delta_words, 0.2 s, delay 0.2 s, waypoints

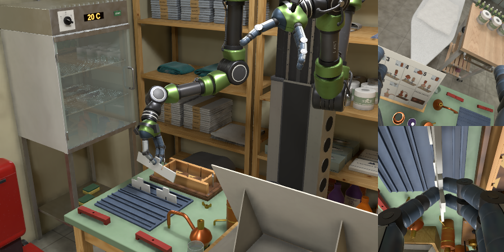R -137 695 1464, 18 95 -24, 62 8 78, 0, tips 0 -8 145, 12 8 146, -12 8 147. L 201 216 1061, -47 59 -66, -88 -28 38, 126, tips 0 75 145, 12 -74 147, -12 -74 147. Base. Camera 1626, -1 36 93, 100 2 0

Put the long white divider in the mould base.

R right 90 down 10 away 70 tipright 3t500515492i500489495m500488494 L left 1 tipaway 1i500500500m500500500 B499500500
